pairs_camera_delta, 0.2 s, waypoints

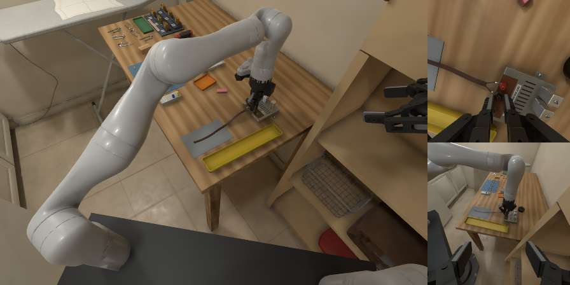R 333 -76 430, -51 -14 85, 73 -59 34, 85. L 160 -148 847, 0 56 83, 59 -67 46, 16. Camera 674, 0 -56 -83

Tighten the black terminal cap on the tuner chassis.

R: position x=+0 y=+0 z=+0 grip=+1 | L: position x=+2 y=-1 z=+2 rotation rx=+0.0 ry=-13.6 rz=-20.0
